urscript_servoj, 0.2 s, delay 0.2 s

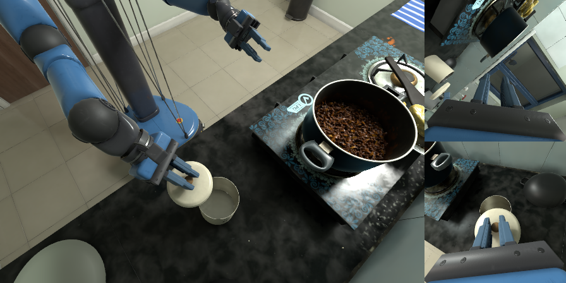R joints -1 26 79 22 -66 149, 723 -124 1058, 60 36 -71, 51 -86 0, 19. L joints 12 -14 111 61 -22 -113, 565 244 1108, 99 -12 -7, 13 59 80, 26. Torso joints 818. Camera 863 -165 1510, -36 28 -89, 62 78 -1
servoj([-0.0215, 0.4500, 1.3812, 0.3924, -1.1489, 2.5919]) # right
rq_move(203) # right
servoj([0.2075, -0.2408, 1.9367, 1.0561, -0.3818, -1.9697]) # left
rq_move(183) # left
set_torso([0.818])

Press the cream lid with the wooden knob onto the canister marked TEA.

servoj([-0.0298, 0.4581, 1.3609, 0.3832, -1.1337, 2.6032]) # right
rq_move(254) # right
servoj([0.2080, -0.2390, 1.9341, 1.0583, -0.3825, -1.9718]) # left
